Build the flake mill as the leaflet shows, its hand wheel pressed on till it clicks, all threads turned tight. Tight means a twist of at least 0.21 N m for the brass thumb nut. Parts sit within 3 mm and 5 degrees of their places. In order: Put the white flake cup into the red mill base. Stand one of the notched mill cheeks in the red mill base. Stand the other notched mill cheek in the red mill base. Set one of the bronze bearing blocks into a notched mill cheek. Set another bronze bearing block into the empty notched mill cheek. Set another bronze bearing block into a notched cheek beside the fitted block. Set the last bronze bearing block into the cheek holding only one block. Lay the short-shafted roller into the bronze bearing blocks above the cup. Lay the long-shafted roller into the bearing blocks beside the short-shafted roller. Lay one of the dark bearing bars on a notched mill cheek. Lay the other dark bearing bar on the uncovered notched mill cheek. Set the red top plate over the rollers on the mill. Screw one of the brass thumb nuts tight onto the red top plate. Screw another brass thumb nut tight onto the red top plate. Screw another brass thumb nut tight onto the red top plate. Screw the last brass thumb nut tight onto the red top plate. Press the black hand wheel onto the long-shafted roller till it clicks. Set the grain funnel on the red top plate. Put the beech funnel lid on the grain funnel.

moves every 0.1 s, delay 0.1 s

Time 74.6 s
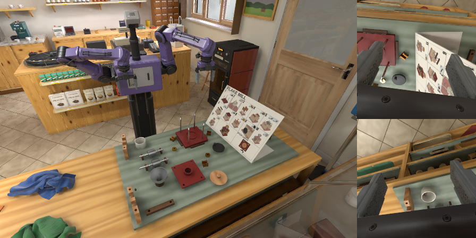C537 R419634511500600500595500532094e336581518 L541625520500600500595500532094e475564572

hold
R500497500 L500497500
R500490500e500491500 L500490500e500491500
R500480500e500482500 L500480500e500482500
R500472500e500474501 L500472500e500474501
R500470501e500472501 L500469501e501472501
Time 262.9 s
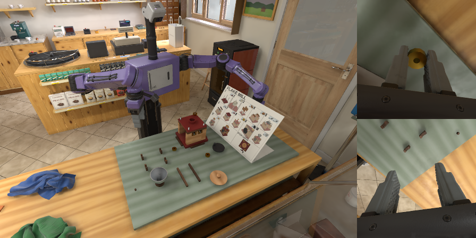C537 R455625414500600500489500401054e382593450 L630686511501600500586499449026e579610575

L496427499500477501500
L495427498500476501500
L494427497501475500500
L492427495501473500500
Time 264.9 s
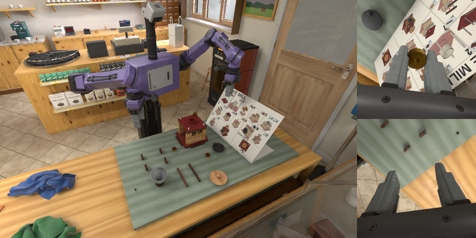C537 R455625414500600500489500401054e382593450 L568627479501600500552499586026e553567562

L436504466499474500500e464493469
L439511468499475500500e465497470
L449528473499476500500e472503472
L462546479499477500500
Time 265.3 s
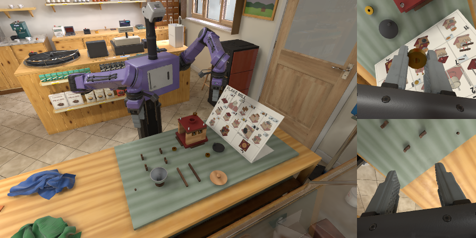C537 R455625414500600500489500401054e382593450 L547628468501600501524499597026e541565551

L476560487500478501500
L487564493499481501500
L495555497499486500500
L499542500499492500500
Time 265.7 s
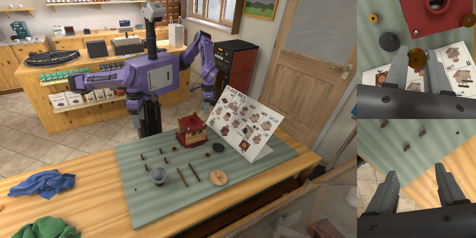C537 R455625414500600500489500401054e382593450 L536645463500600501499499600026e535568543

L500524501
L500511501500499500500
hold
hold
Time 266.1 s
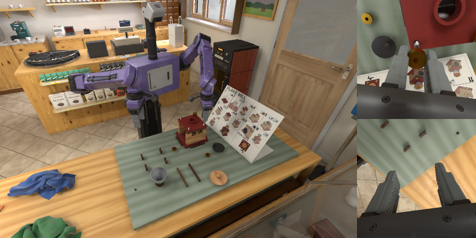C537 R455625414500600500490500401054e382593450 L536655462500600500492500600026e535570541

hold
L500506500
L500513500e505506497
L501519500
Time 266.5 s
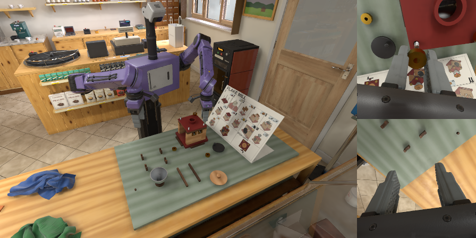C537 R455625414500600500489500401054e382593450 L536656462500600500492500600026e535570540

L501520500
L501517501
L500513501
hold
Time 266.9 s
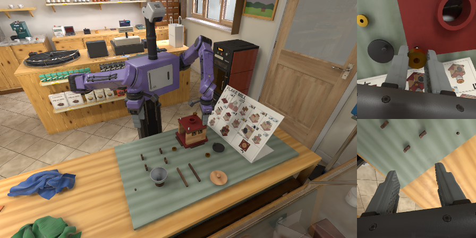C537 R455625414500600500489500401054e382593450 L536663462500600501492499600026e536573539

hold
hold
L500500500
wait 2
L500503500
L500507500
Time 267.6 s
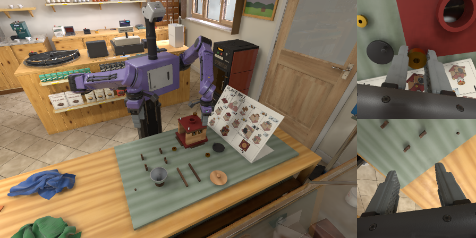C537 R455625414500600500489500401054e382593450 L536664462500600500492500600026e536573538

L500507500
L500506500500504500500
L500502500500524500500
L500501500500547500500
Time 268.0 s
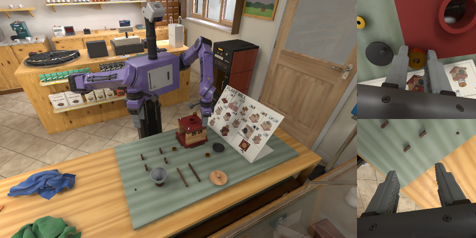C537 R455625414500600500490500401054e382593450 L536666463500600500494500600026e537574538

L500501500500566500500e526514506
L500501500500574501500
L500501500500576501500
L500502500500577501500e526521505
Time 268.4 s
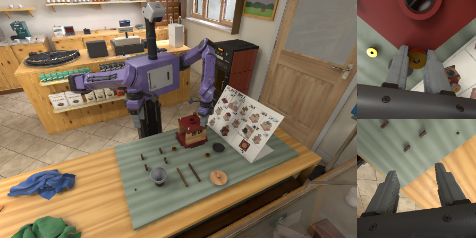C537 R455625414500600500490500401054e382593450 L536666462500600500560500580026e543577539

L500502500500577500500
L500502500500578500500e524523504
L500502500500577500500
L500502500500577500500e520525503
